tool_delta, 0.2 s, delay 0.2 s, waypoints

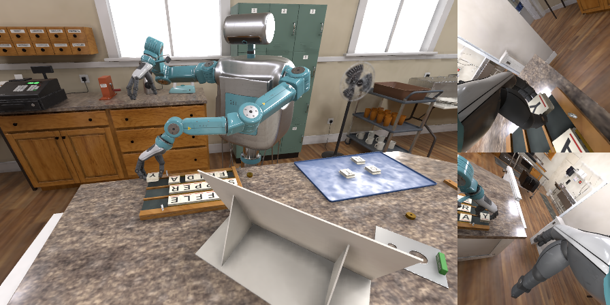R -390 228 983, 0 100 0, -58 0 -82, 96, tips 15 -12 123, 21 106 124, 4 106 125. L -304 476 690, 0 99 -12, 98 2 17, 39, tips 16 -19 124, 21 -73 125, 4 -74 125. Base. Camera 542, 0 48 88, 100 1 0

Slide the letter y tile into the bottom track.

R500500500500500500500t500500500 L502502515500501499484t501488498i500508499m500505499 B500500500
